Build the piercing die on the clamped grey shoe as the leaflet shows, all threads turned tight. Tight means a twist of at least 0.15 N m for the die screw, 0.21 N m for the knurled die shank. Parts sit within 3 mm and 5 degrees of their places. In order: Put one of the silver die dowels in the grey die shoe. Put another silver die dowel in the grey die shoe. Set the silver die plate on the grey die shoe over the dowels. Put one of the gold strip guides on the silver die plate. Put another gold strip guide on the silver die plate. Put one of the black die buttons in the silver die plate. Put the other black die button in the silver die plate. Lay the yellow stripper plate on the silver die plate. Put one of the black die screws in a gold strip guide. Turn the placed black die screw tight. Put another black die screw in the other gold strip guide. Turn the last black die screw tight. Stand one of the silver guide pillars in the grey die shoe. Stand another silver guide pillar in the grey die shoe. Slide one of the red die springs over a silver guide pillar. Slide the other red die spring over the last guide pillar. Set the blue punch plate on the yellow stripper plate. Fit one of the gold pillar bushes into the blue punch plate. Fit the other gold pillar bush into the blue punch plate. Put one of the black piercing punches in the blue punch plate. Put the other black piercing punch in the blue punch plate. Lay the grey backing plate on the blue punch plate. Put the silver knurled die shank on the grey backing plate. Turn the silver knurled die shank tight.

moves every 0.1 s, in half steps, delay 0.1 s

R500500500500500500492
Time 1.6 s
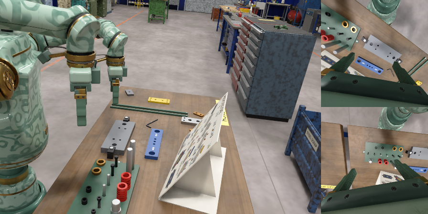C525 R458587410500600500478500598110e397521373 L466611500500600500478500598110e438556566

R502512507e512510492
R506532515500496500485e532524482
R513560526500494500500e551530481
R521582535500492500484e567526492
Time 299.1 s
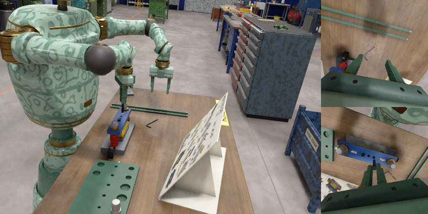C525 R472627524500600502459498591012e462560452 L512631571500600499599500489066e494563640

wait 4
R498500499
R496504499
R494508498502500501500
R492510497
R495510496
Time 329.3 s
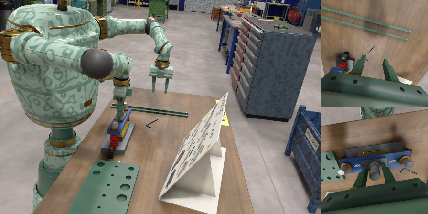C525 R470637518500600501480499598039e460564448 L512630571500600500599500489049e494562639

R500498500500394500500e497532495
R497500500500392500500
R498500499500392500500
R498500499500392500500
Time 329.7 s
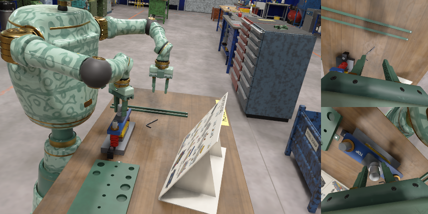C525 R470637518500600501416500554039e459570447 L512630570500600500599500489049e494562639

R498500499500394500500
R499500502500394500500e494532498
R500500500500394500500
R500500500500394500500
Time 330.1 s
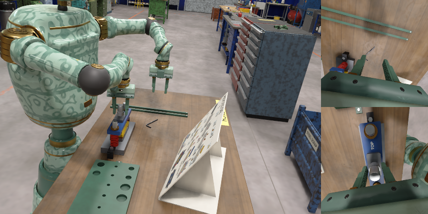C525 R470637518500600501402500478039e458576446 L512630571500600500599500489049e494562639

R497500500501392498500
R497500500501392498500e491534498
R500500500500394500500
R500500500500394500500
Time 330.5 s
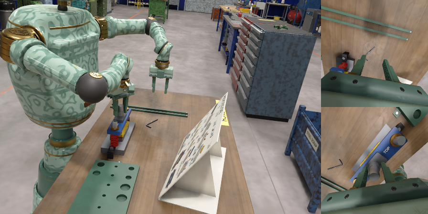C525 R470637518500600501448501415039e456583446 L512630571500600500599500489049e494562639

R500500500500394500500
R498500499500392500500e490532503
R497500500500394500500
R497500500501402498485
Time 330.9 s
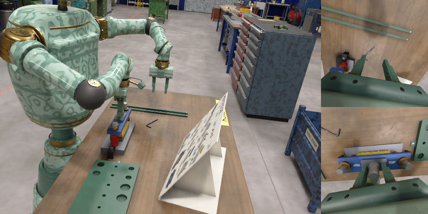C525 R470637518500600501524501403039e455589447 L512630571500600500599500489049e494562639

R500500500501438498500
R501502498500484500500
R500502500500540500500e501496498
R500502500500586500493
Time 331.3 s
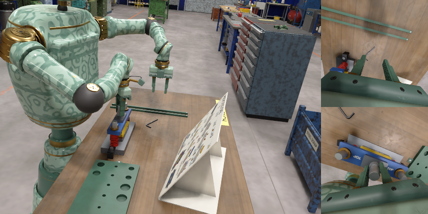C525 R470637518500600501545501411029e454590447 L512630571500600500599500489049e494562639

R501502498500608500500
R501502498500610500504e507474495
R501502498500610500500
R501502498500610500500
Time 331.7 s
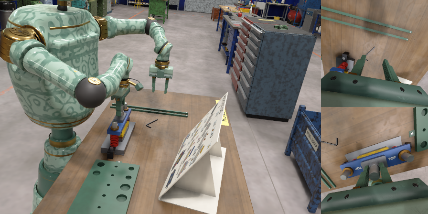C525 R470637518500600501462501408029e456584446 L512630571500600500599500489049e494562639

R501502498500612500500e507474501
R501502498499612502500
R500502497499610502500
R500502497498610499500e506472502
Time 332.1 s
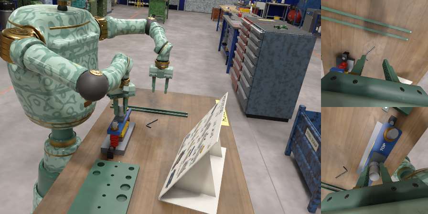C525 R470637518500600502407501463029e458577446 L512630571500600500599500489049e494562639

R500502497497612500500
R500502497499612502500
R500502497500610500500e506474505
R500502497499612502500
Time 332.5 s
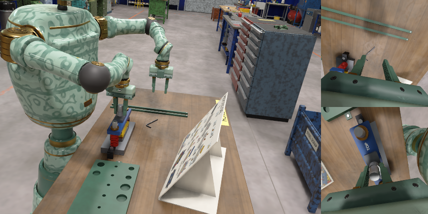C525 R470637518501600501409500541029e459572447 L512630571500600500599500489049e494562639

R498502499499612502500
R498502499500612500500e503474502
R498500499500610500500
R498500499500610500500
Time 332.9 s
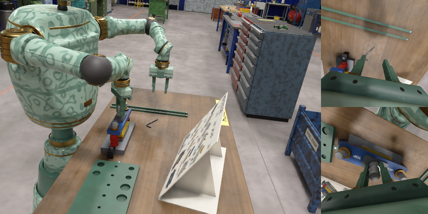C525 R470638518500600501468499595029e460565448 L512630571500600500599500489049e494562639

R498500499500610500500e504474508
R497500500500610500500
R499500502500608500500
R499500502500600500500e502476507
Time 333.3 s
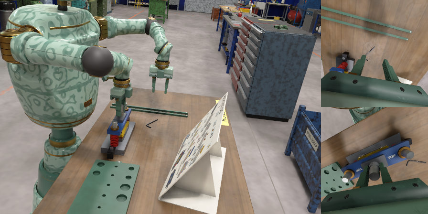C525 R470638518500600501546499589029e461559450 L512630570500600500599500489049e494562639

R499500502500564500500
R499500502500524500500
hold
hold
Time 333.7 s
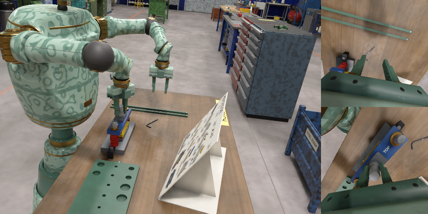C525 R470638518500600501570499572029e461557450 L512630570500600500599500489049e494562639

R499500502500454500510
R499500502500410500500
R499500502500392500500
R500500500500390500500
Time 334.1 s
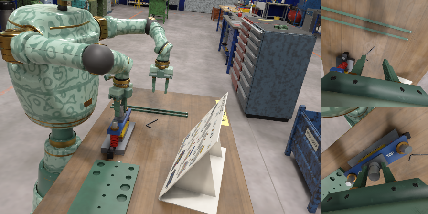C525 R470638518500600501525499597039e460561449 L512630571500600500599500489049e494562639

R500500497500390500500e496534492
R498500499500392500500
R500500500500392500500
R500500500500392500500
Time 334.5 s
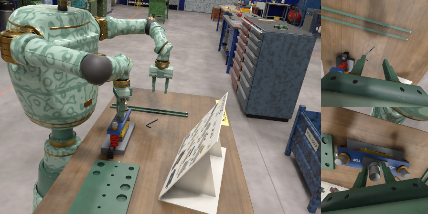C525 R470638518500600501447499585039e460567447 L512630570500600500599500489049e494562639

R498500499500392500500e494534495
R498500499500390500500
R500500500500392500500
R500500500500392500500
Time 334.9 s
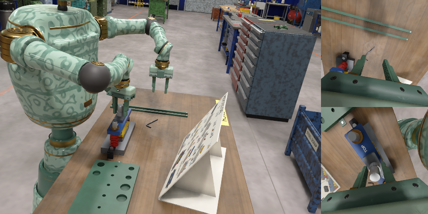C525 R470638518500600501402500520039e458574446 L512630570500600500599500489049e494562639

R499500502500392500500
R497500500501390498500e493532499
R497500500501390498500
R498500499500392500500
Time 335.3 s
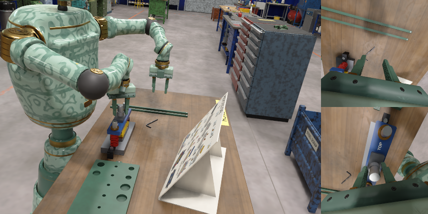C525 R470638518500600501418501443039e457580446 L512630571500600500599500489049e494562639

R500500500500392500500
R500500500500392500500e490534503
R500500500501392498500
R498500499501392498500
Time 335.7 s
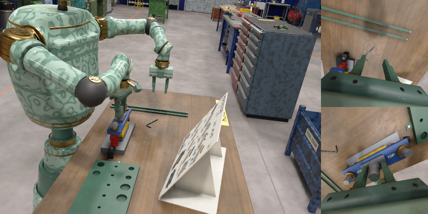C525 R470638518500600501484501401039e455586446 L512630571500600500599500489049e494562639

R498500499500392500500
R499500502500398500500
R499500502500436500500e493522505
R500500500500478500500
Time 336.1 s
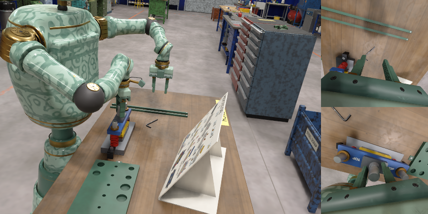C525 R470638518500600501549501413039e454591447 L512630571500600500599500489049e494562639

hold
R500498500500500500484
hold
hold
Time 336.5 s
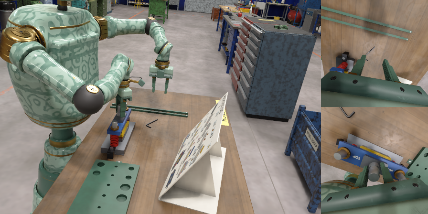C525 R470638518500600501551501414029e454591447 L512630571500600500599500489049e494562639

hold
R500500500500508500500
R500500500500546500493
R500500500498586499504
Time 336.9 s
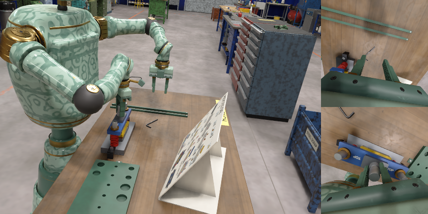C525 R470638518500600501538501408029e454590447 L512630571500600500599500489049e494562639

R500500500498604499500e509474495
R500500500498608499500
R500498500498608499500
R501498498498610499500e507472498
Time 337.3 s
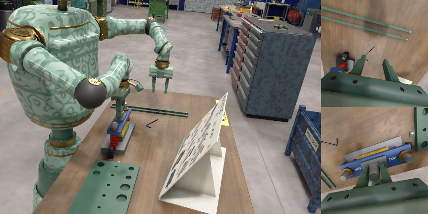C525 R470638518500600501462501408029e456584446 L512630570500600500599500489049e494562639

R501498498498610499500
R501498498498608499500
R501498498499608502500e509470502
R498498499499608502500
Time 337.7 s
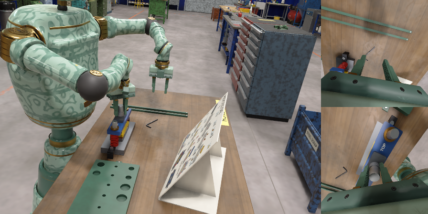C525 R470638518501600501411501455029e457579446 L512630571500600500599500489049e494562639

R498498499498608499500
R498498499497610500500e508470506
R498498499499610502500
R498498499500608500500
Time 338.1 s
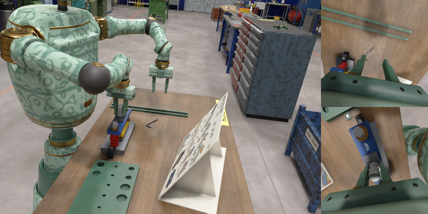C525 R470638518500600501410500543029e459572447 L512630571500600500599500489049e494562639

R498498499500608500500e505472504
R498498499500608500500
R500498500500608500500
R500498500500608500500e503474505
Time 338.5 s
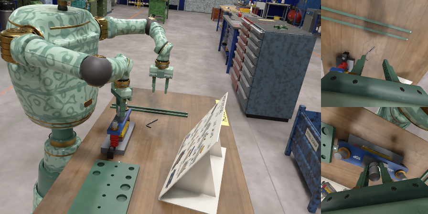C525 R470638518500600501458499591029e460567447 L512630571500600500599500489049e494562639

R500498500500608500500
R499498502500608500500
R499498502500610500500e504470511
R499498502500602500500
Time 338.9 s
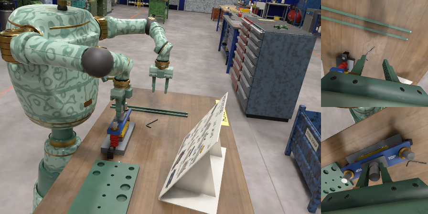C525 R470638518500600501546499589029e461560450 L512630570500600500599500489049e494562639

R499498502500564500500
hold
hold
R499496502500500500500
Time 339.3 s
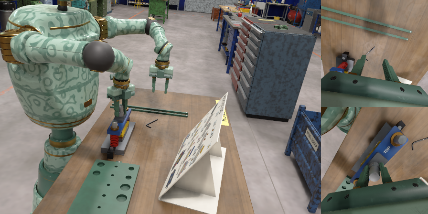C525 R470638518500600501569499572029e461557450 L512630570500600500599500489049e494562639

hold
R499496502500492500510
R499496502500456500500
R500498500500414500500e498526493
R498502499500396500500
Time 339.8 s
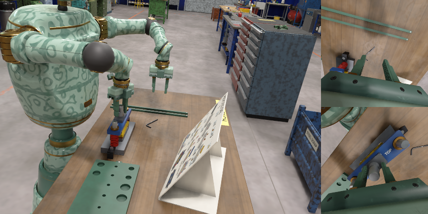C525 R470638518500600501543499590039e461560449 L512630571500600500599500489049e494562639

R500502497500392500500
R498500499500392500500
R500500500500392500500e497532495
R499500502500392500500
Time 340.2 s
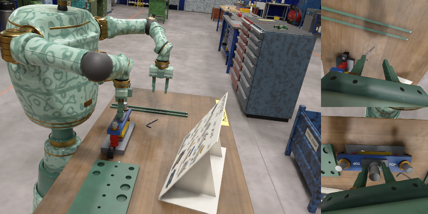C525 R470638518500600501474499597039e460564448 L512630571500600500599500489049e494562639

R498500499500392500500
R498498499500392500500
R500500500500392500500e494532498
R500500500498392499500
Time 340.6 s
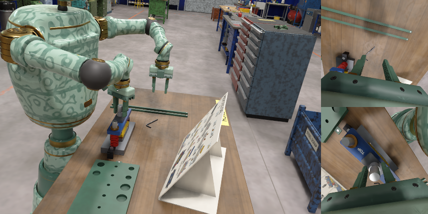C525 R470638518500600501408499539039e459572447 L512630571500600500599500489049e494562639

R500500500500392500500
R497500500500390500500
R498500499501392498500e492532497
R500500500501392498500
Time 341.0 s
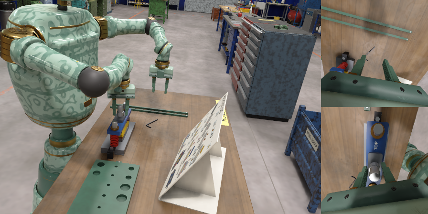C525 R470638518500600501408501461039e457578446 L512630571500600500599500489049e494562639

R500500500500392500500
R499500502500392500500
R497500500500392500500e490534503
R498500499500392500500
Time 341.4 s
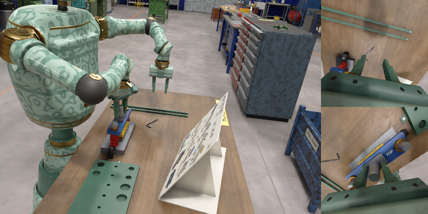C525 R470638518500600501464501407039e456584446 L512630571500600500599500489049e494562639

R498500499500392500500
R500500500500392500500
R499500502501400498500
R499500502501436498500
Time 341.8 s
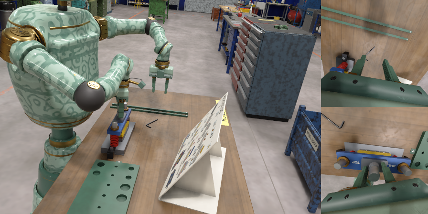C525 R470638518500600501532501405039e455588447 L512630571500600500599500489049e494562639

R500500500500476500500e496512502
hold
R498500499500502500485
hold
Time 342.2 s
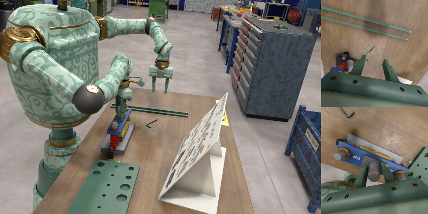C525 R470638518500600501550501413034e454591447 L512630571500600500599500489049e494562639

R500498500500500500500
hold
R500498500500508500500
R500498500500546500493
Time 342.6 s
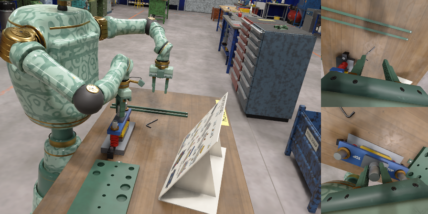C525 R470638518500600501548501412029e454591447 L512630571500600500599500489049e494562639

R500498500500584500504e508478496
R500498500500604500500
R501498498500608500500
R501498498500610500500e507470498
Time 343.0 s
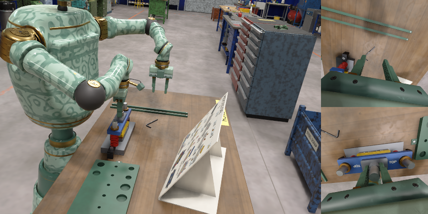C525 R470638518500600502481502402029e455585446 L512630571500600500599500489049e494562639

R501498498498610499500
R501498498498610499500e509472502
R501498498499608502500
R501498498499608502500
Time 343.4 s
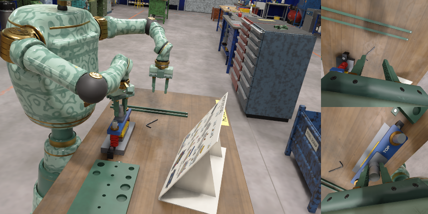C525 R470638518501600501422501438029e457581446 L512630571500600500599500489049e494562639

R500498497500610500500e507470501
R500498497498610499500
R500498497499608502500e506472505
R500496497499608502500
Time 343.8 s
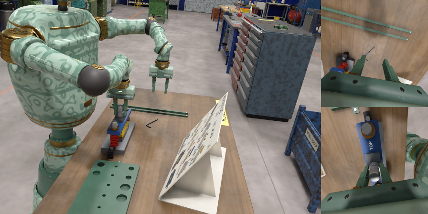C525 R470639518501600501403500523029e458574447 L512630571500600500599500489049e494562639

R498496499499610502500e506470505
R498496499500610500500
R498496499500610500500
R498496499499608502500e505472507
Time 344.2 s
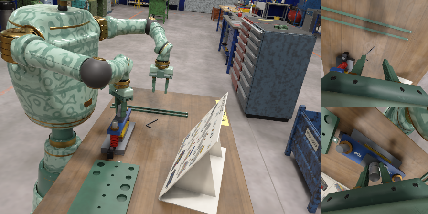C525 R470639518500600501450499586029e460567448 L512630571500600500599500489049e494562639

R498496499499608502500
R497496500500608500500
R497496500500610500500e502472507
R499496502500608500500
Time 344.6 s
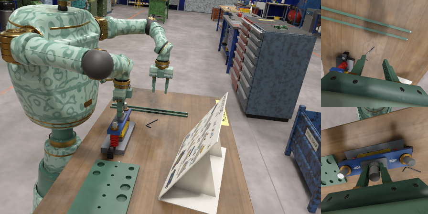C525 R470639518500600501528499596029e460562449 L512630570500600500599500489049e494562639

R499496502500600500500
R499496502500564500500
R499496502500524500500
hold
